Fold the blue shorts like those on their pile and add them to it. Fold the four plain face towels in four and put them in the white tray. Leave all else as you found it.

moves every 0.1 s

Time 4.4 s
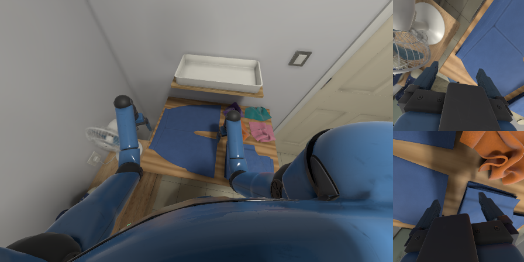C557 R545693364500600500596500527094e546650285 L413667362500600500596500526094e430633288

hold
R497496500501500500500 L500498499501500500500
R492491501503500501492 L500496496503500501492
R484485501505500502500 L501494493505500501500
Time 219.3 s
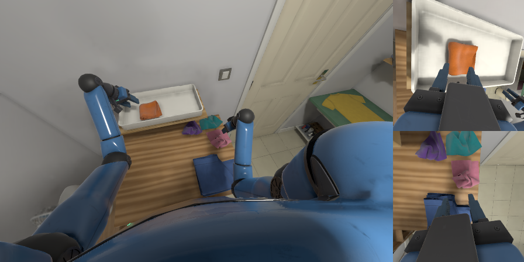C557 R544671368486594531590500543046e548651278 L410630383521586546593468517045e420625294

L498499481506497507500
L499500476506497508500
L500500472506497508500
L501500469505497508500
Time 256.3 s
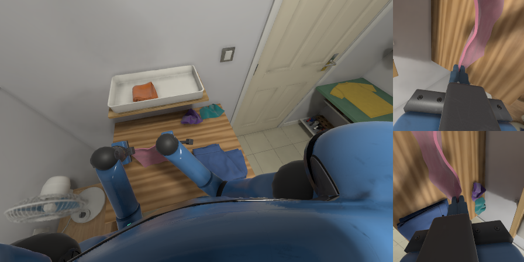C557 R463650335485585551477447581005e526649274 L415650322486585551523553418003e442653235

hold
R500502498499500499500 L501502498
R501505496 L501505496499500500500
R502508494498500500500 L501508494498500500500
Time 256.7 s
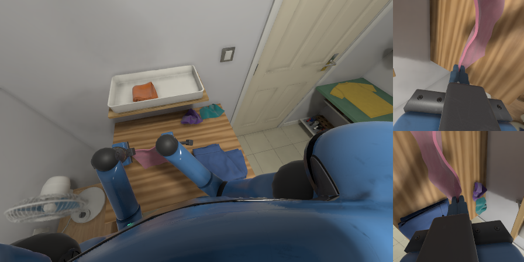C557 R463651334486585550477448582005e527650273 L416652321486585550523552418003e443653233

R503510493497500500500 L501510493497500499500
R504512493497500499500 L501512492497500499500
R503514494496500499500 L500514493496500499500
R502516495496500499500 L500516495496500499500
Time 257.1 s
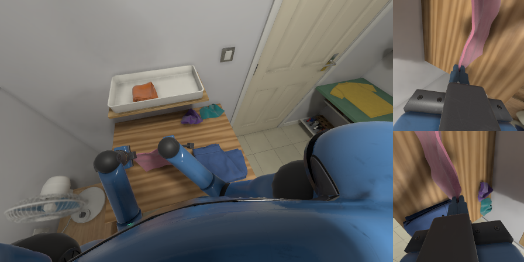C557 R465657332487588546476452585005e529650272 L416657318487588546524548415003e444653230

R501518498496500499500 L500517497496500499500
R500517502496500499500 L499518502496500499500
R499517507496500499500 L498517507496500499500
R497516512496500499500 L497516511496500499500
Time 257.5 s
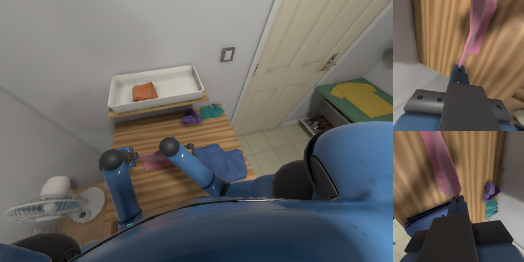C557 R464665333488591541476458587005e531651272 L415665320488591541524542413003e444653230

R496515515496500499500 L496515515497500499500
R496515517497500499500 L496515517497500499500
R495515517497500499500 L496515517497500499500
R495514516497500499500 L496514516497500499500
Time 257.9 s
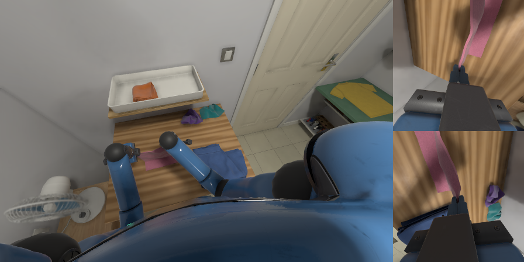C557 R462672340490593536475463589005e528650276 L413672327490593536525538411003e442653236

R496514515497500500500 L496514516497500499500
R497514515498500500500 L496514515497500500500
R496514515498500500500 L496514514498500500500
R496514515498500499500 L496514515498500499500
